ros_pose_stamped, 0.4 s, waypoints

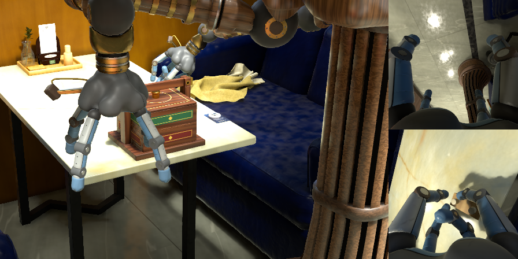R 966 -62 52, 41 52 -74, -46 -58 -67, 0, tips 0 -29 179, 25 0 178, 0 -26 113, -25 0 179. L -60 798 359, 0 0 -100, 94 34 0, 195, tips 0 110 179, 110 0 179, 0 -110 179, -110 0 179. Base. Camera -1006 1392 895, 71 -59 -39, -63 -77 2
right_pose: {position: {x: 0.9655, y: -0.0617, z: 0.0523}, orientation: {x: -0.882, y: 0.307, z: -0.116, w: 0.338}}
right_gripper: {position: 0.0000}
right_thumb: {thumb_x: 0.0000, thumb_y: -0.0295, thumb_z: 0.1788}
right_index: {index_x: 0.0246, index_y: 0.0001, index_z: 0.1785}
right_middle: {middle_x: 0.0000, middle_y: -0.0258, middle_z: 0.1135}
right_ring: {ring_x: -0.0248, ring_y: 0.0003, ring_z: 0.1788}
left_pose: {position: {x: -0.0603, y: 0.7984, z: 0.3586}, orientation: {x: -0.575, y: -0.818, z: 0.001, w: 0.002}}
left_gripper: {position: 0.1954}
left_thumb: {thumb_x: 0.0000, thumb_y: 0.1097, thumb_z: 0.1789}
left_index: {index_x: 0.1098, index_y: 0.0000, index_z: 0.1788}
left_middle: {middle_x: 0.0000, middle_y: -0.1098, middle_z: 0.1788}
left_ring: {ring_x: -0.1098, ring_y: 0.0000, ring_z: 0.1788}
base: {forward: 0.0000, left: 0.0000, turn_left: 0.000}

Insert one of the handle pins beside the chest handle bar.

right_pose: {position: {x: 0.9666, y: -0.0620, z: 0.0430}, orientation: {x: -0.882, y: 0.308, z: -0.118, w: 0.338}}
right_thumb: {thumb_x: 0.0000, thumb_y: -0.0294, thumb_z: 0.1788}
right_middle: {middle_x: 0.0000, middle_y: -0.0258, middle_z: 0.1136}
left_pose: {position: {x: -0.0604, y: 0.7984, z: 0.3586}, orientation: {x: -0.575, y: -0.818, z: 0.001, w: 0.002}}
base: {forward: 0.0001, left: 0.0000, turn_left: 0.000}
